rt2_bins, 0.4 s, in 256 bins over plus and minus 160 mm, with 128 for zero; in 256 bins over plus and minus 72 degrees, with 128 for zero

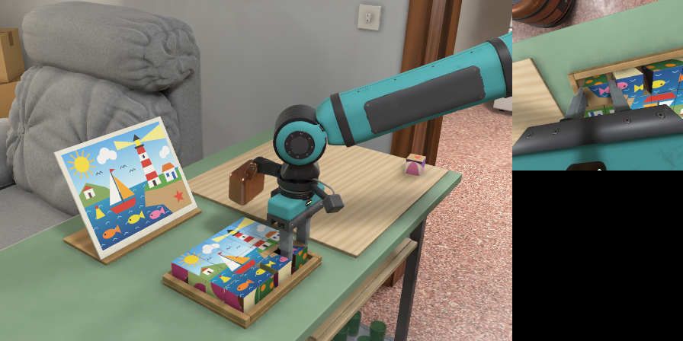R 559 330 43, 0 0 -100, -1 100 0, 39. Camera 114 1014 577, 56 -72 -42, -79 -62 1

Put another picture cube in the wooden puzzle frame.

0 128 135 127 128 128 128 178
